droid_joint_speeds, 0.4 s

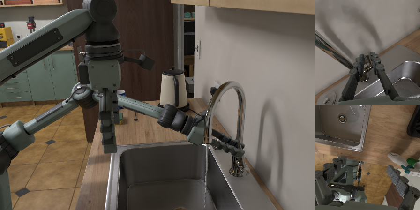R joints 156 15 -142 51 -29 115 -161, 518 -201 1245, 0 0 -100, 0 -100 0, 116. L joints 118 15 -123 62 -98 27 -140, 880 39 1047, 87 -25 -42, -34 -93 -16, 21. Torso joints 266. Camera 571 -710 1502, 7 93 -36, 99 -9 -4

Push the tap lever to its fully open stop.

[0.00, 0.00, 0.00, 0.00, 0.00, 0.00, 0.00, 0.00, 0.00, 0.00, 0.00, -0.01, 0.01, 0.00, -0.01, 1.00, 0.000]
